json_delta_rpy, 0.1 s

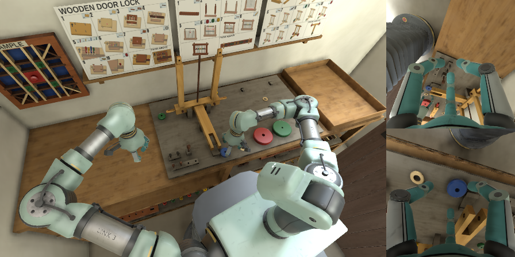R 391 -200 885, 0 0 -100, 42 91 0, 75, tips 0 -46 147, 39 23 147, -40 23 147. L 474 233 1074, 0 0 -100, 71 71 0, 27, tips 0 22 146, 19 -11 146, -19 -11 146. Base. Camera 58 215 1780, 49 -28 -83, -47 -88 2

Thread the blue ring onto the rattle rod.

{"right": {"position": {"x": 0.0, "y": 0.1, "z": -4.8}, "rotation": {"roll": 0.0, "pitch": 0.1, "yaw": -0.5}}}
